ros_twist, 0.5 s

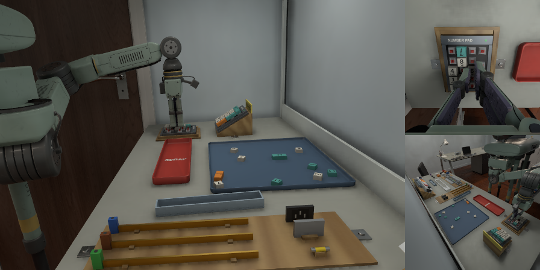R 528 389 54, 0 0 -100, -6 -100 0, 8. Base. Camera 561 -579 288, 5 96 -29, 100 -7 -6

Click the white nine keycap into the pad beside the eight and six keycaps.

twist: {linear: {x: 0.085, y: -0.139, z: 0.024}, angular: {x: 0.00, y: 0.00, z: -0.24}}
gripper: {position: 0.025}
cmd_vel: {linear: {x: 0.000, y: 0.000}, angular: {z: 0.000}}
